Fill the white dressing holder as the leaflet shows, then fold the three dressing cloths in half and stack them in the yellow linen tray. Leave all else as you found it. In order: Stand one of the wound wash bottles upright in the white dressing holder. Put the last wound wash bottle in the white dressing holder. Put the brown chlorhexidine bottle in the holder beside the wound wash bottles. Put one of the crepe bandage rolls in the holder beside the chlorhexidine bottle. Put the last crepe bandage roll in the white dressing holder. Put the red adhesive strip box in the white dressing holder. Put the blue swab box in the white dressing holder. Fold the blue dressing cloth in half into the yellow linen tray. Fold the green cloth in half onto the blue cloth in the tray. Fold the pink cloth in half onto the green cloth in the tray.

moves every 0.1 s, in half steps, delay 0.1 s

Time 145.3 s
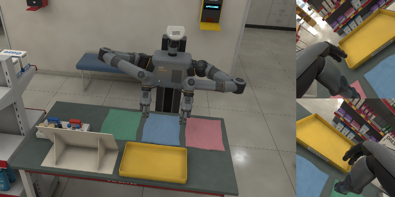C533 R508750590500600500485500401058t517510624i527584624m506584624r487540567e438688662 L565750582500600500515500599092t517508623i529400625m506399625r487460566e658718630

R503500500 B501502493
L504500498
L503500500
hold
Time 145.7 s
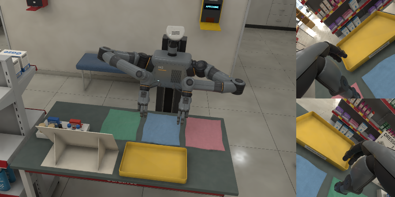C533 R506750591500600500483500401058t517510624i527584624m506584624r487540567e436688665 L562750581500600500517500599092t517508623i529400625m506399625r487460566e656718627

hold
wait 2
B500500500
Lt500501500i500498500m500499500r500501505
Lt500503500i500496500m500497500r500499524
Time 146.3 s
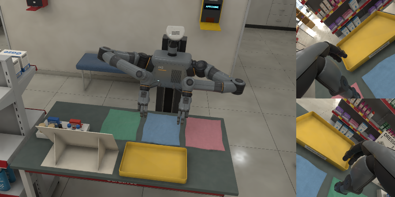C533 R506750591500600500483500401058t517510624i527584624m506584624r487540567e436688664 L563750581500600500517500599092t517508623i529399625m506399625r487460567e656718627

Lt500504499i500496499m500495500r499473549
Lt500504499i500497499m500495500r496446549
Lr495437527
Lr497464506
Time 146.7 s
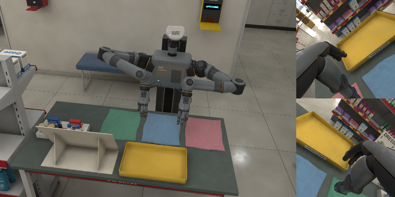C533 R506750591500600500483500401058t517510624i527584624m506584624r487540567e436688664 L562750581500600500517500599096t517512622i529396624m506394625r485424622e656718627

Lr498482498
Lr499492499
Rt500499500i500502501
Rt500494500i501507501m500504501r500499505
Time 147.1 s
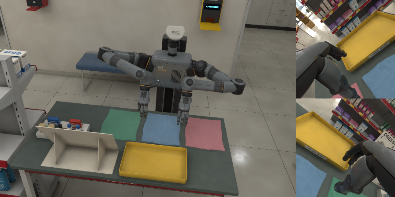C533 R506750591500600500483500401058t517510624i527584624m506584624r487540567e436688664 L562750581500600500517500599096t517513622i529395624m506393625r482394622e656718627

Rt500487500i501511501m500512501r500501524
Rt500481499i502517499m500518501r499527549
Rt500483498i502515498m500518500r496555548
Rm500512499r495563527
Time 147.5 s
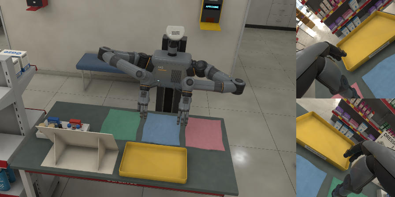C533 R506750591500600500483500401089t516493624i528600625m506598626r487551607e436688664 L562750581500600500517500599096t517513622i529395624m506393625r482393621e656718627

Rr497536507
Rr498517498
Rr499508498
hold
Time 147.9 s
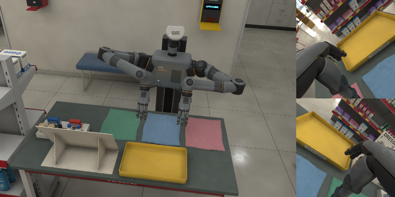C533 R506750591500600500483500401096t516487622i529606624m506607625r482602622e436688664 L562750581500600500517500599096t517513622i529395624m506393625r482393621e656718627

hold
hold
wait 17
R502508507t500510502i500496501m500496500r500495500 L499508507t500496501i500504501m500504500r500504500
R505518512t500516502i499491501m500490500r501489500 L499518517t500490502i499510501m500510500r501510500
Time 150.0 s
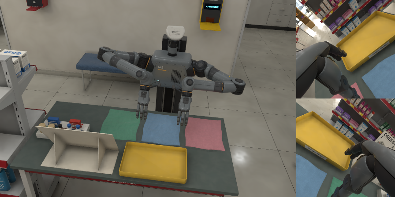C533 R506750591500600500483500401096t516487622i529606624m506607625r482607621e436688664 L562750581500600500517500599096t517513622i529395624m506394625r482393621e656718627

R509528520500498500500t500516501i499488501m500488500r501488500 L498528524500498500500t500489502i499511501m500511500r501511499
R511536527t500512500i499488500m500488500r501488500 L497534532t500487501i499509500m500511500r501510499
R512542530500498500500t500505500i499489500m500488500r501488500 L495540535t500489500i499509499m500512500r501511500e489586507
R514542530t500505500i500496500m500489500r501494500 L492542535t500491500i499509500m500511500r501511500e462672518
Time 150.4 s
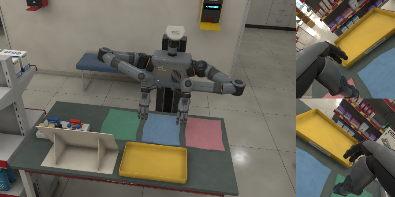C533 R508757596500600500484500401069t517506624i528591625m506593625r483592621e436689664 L562756587500600499516500599075t517499624i528408625m506407625r483407621e657720628

R516546531500498500500t500508500i500499500m500499500r500495500 L495544535500500500500t500501500i500499500m500501500r501506500e438708545
R515550535500498500500t500503500i500497500m500498500r500497500 L498548540498498499500t500496500i500501500m500501500r500504500e424694574
R515556541500498500500i500499500r500497500 L499556548498496499500t500499500i500502500m500502500e423660594
R516558544500496500500m500499500r500499500 L498558550i500502500m500504500e438618601
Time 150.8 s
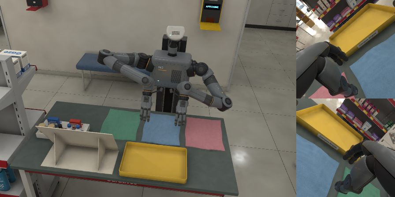C533 R511768603500600500486500401059t517511624i527586625m506587625r484585621e436692662 L561767595499600500515500599064t517493624i527413625m506413625r484415621e645759637

R517562542i500500499r500499500 L496560549498498499500t500501500i500499500m500500499e460580596
R515564538t500504500i500497500m500499500 L499562546t500497500i500501500m500501500e488544584
R513562534t500499500i500499500m500499500 L501562540501498498500t500499500e514518565
R508554528i500498500m500498500 L502556530i500499499m500501500
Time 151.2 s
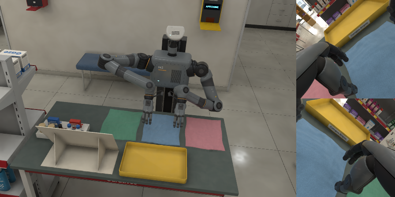C533 R514782612500600500487500401057t517512624i527585625m506586625r484584621e437698658 L561780606500600500513500599061t517492624i527414625m506415625r484416621e637778658

R505546522t500498500 L502548523t500502500
R503536515i500499500 L503536515t500501500i500499500
R502524510 L502524510t500496500i500503500m500502500
L502512504
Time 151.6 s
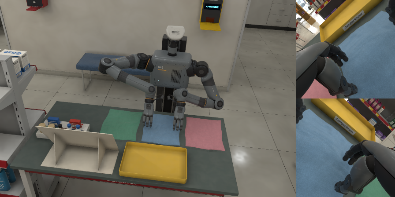C533 R516791616500600500487500401057t516510624i527584624m506584625r484584621e439704654 L561790610500600500512500599061t517492624i527413625m506416624r484416621e641778666

R500502500 Li500503500
Lt500501499i500501500m500499500
hold
R500500500 L500500500
R500504500 L500504500
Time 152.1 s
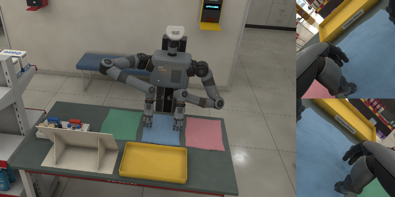C533 R516792616500600500487500401057t516510624i527584625m506584625r484584621e439705653 L562791610500600500512500599056t517490623i527417625m506417624r484416621e642778668

R500508500501498498500 L502508501
R500510500 L503510500
R500512500 L503510500
R502512501 L503510500
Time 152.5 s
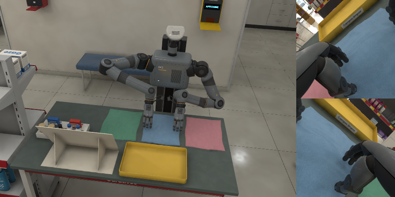C533 R516793616500600501488501401057t516510624i527584625m506584625r484584621e439705653 L562792610500600500512500599057t517490623i527417625m506416624r484416621e643778668

R502510501 L502510501
R500508500 L502510501
R500506500
hold
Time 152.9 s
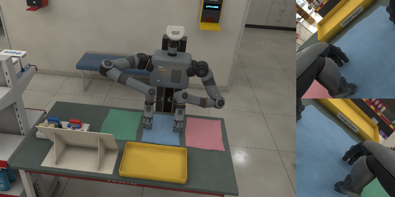C533 R516795616500600501488501401057t516510624i527584625m506584625r484584621e439707652 L562794610500600500512500599057t517490623i527417625m506416624r484416621e644778670

hold
hold
R500500500 L502500501
R500502500 L502504501
R500504500 L500506500500500503500
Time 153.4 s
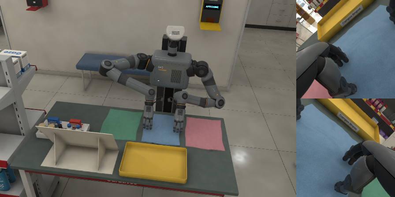C533 R516796616500600501488501401057t516510624i527584625m506584625r484584621e439707652 L563795610500600500512500599057t517490623i527417625m506416624r484416621e644778670

R500504500 L500506500
R500504500 L500504500500500500500
R500504500 L500504500
R500504500 L500506500
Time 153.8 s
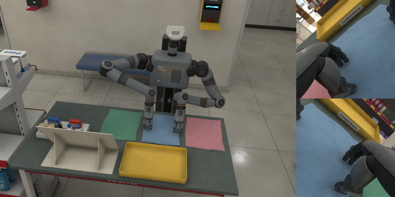C533 R516797616500600501488501401057t516510624i527584625m506584625r484584621e440708652 L563796610500600500512500599057t517490623i527417625m506416624r484416621e644778671

R500504500 L500508500
R500506500
Lm500499501
hold
hold
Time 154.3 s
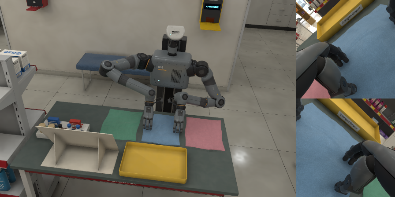C533 R516797616500600500488500401057t516510624i527584625m506584624r484584621e440708652 L563796610500600499512501599057t517490623i527417625m506417624r484416621e645777671

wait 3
L500506500500500500500m500499502
Rt501500499
L502506501499500502500
Rt501500500 Lm500498501
Rm500500501 L500508500t500499501m500497501
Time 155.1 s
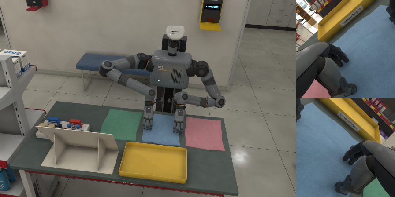C533 R516797616500600500488500401057t517510623i527583625m506584624r484584621e440708652 L563796610499600497512503599057t517491623i527417625m506417625r484416621e645777672

hold
L500508500m500497500
L500508500
Rt500499500
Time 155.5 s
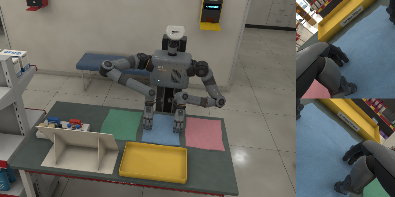C533 R516797616500600500488500401057t517510623i527583625m506584624r484584621e440708652 L563796610499600498512502599057t517489624i527417625m506416625r484416621e645777672

L500506500
Lt500501500
Rt499500500
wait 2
Rt500505500i500495500m500495500r500495500 Lt500496500i499505500m500505500r500505500
hold
R500506503t500505500i500495500r500495500 Li500505500m500505500r500505500
Rt500505500i500495500m500499500r500495500 L501508498i500505500m500506500r500505500
